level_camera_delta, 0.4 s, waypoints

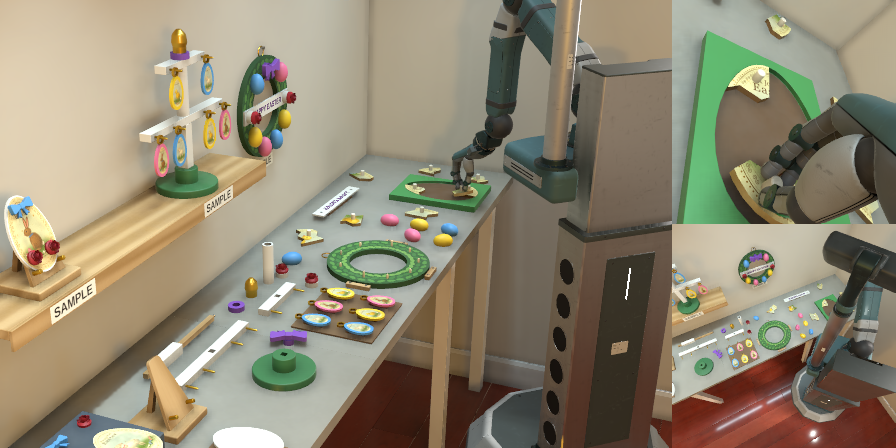R 369 990 2660, -1 100 -1, -56 0 83, 4, tips 15 37 124, 24 56 125, 6 57 125. Base. Camera 1046, 0 39 92, 100 -1 0

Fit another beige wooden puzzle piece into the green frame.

R500502500500500500496t500505498i499497499m500498499 B500500500
